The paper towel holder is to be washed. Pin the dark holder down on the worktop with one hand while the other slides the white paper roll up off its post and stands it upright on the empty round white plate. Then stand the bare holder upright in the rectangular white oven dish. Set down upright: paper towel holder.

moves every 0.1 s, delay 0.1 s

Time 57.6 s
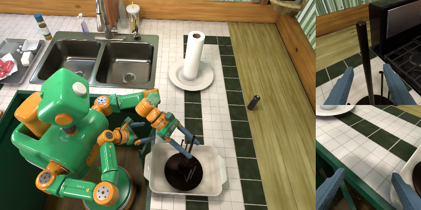C555 R490719368567558546556500417080e455689291 L531678326574544450444500417050e492686393

L467478521e492478515
L471481517e489474517
L480487512e490481514
L489493506e494490508
L495497502
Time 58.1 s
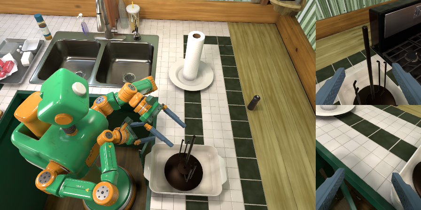C555 R490719369567558546556500417080e455689291 L518670335575543450444501417080e488676400

hold
hold
hold
hold
hold
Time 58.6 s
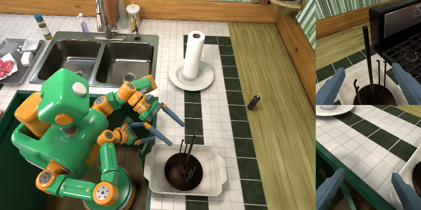C555 R490719368567558546556500417080e455689291 L517669335575544450444501417080e488675401

hold
hold
hold
hold
hold
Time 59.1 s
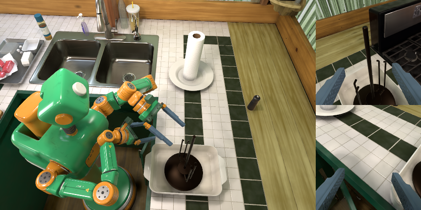C555 R490719368567558546556500417080e455689291 L517669335575544450444501417080e487675401

done
